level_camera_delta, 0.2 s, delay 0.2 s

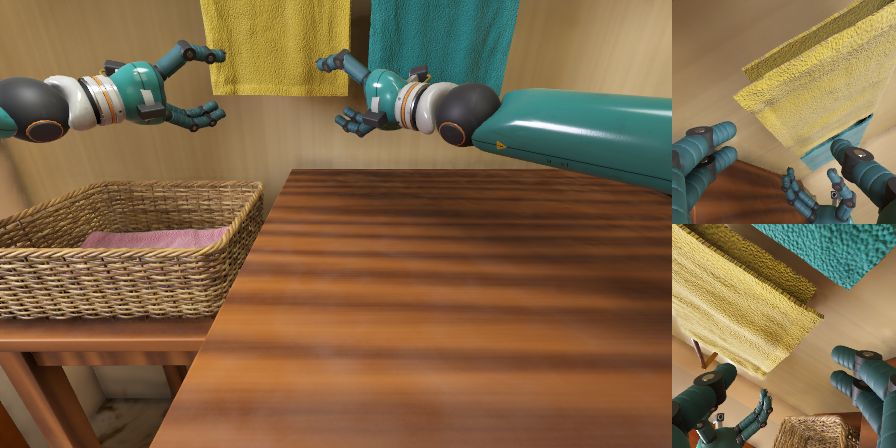R 0 11 563, -67 -9 74, 37 82 44, 79, tips 0 -49 145, 12 47 146, -12 47 146. L -200 0 558, 67 -12 74, 34 -83 -44, 79, tips 0 48 146, 12 -48 147, -12 -48 146. Base. Head 0 24. Camera 955, 0 41 91, 100 0 0

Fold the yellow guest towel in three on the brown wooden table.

R498499503504500499501t500500500i500500500m500500500 L497499502504501501501t500501500i500500500m500500500
